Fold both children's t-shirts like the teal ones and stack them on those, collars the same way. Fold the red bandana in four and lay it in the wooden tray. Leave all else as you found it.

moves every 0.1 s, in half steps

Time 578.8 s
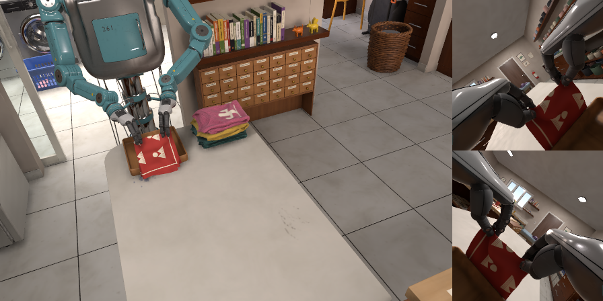C538 R405691518536585462547448428000t515544622i518559625m504556623e320656598 L430691528499585448487552585000t517456623i524444626m505446624e463635630

R490514528 L488514529499500498500e505512518
R490514528 L491514527e504512517
R490512525497500499500 L490514525498500501500e503512515
R491512523 L491512523498500501500
R493512519 L491512520
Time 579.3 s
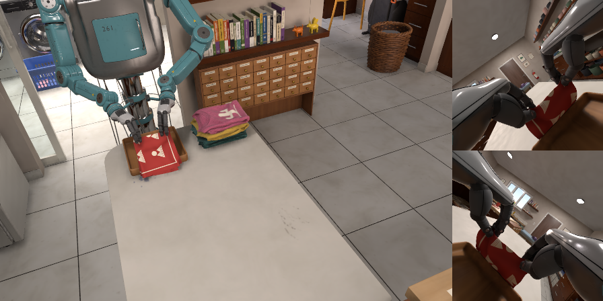C538 R402694525536584460547447429000t515544622i518559625m504556623e317660605 L427694535499585447487553584000t517456623i524444626m505446624e464638635

R493512519 L495510518499500498500
R494510516 L494510516
R495508515 L495510515
R496508512 L496508512
R498508511497500499500 L497506509
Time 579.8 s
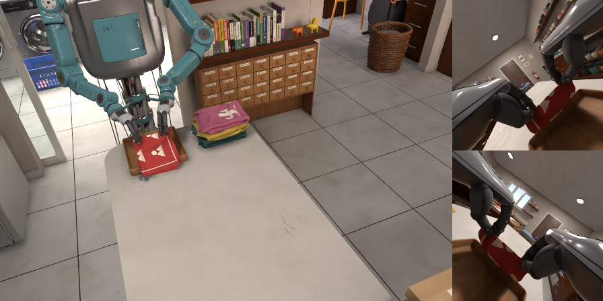C538 R401696529536584460547447429000t515544622i518559625m504556623e315662609 L426696538500584446487553584000t517456623i524444626m505446624e464640637

R497506507 L497506509498500501500
R497504507 L497504507
R498502504 L498502504
hold
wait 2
L500502500
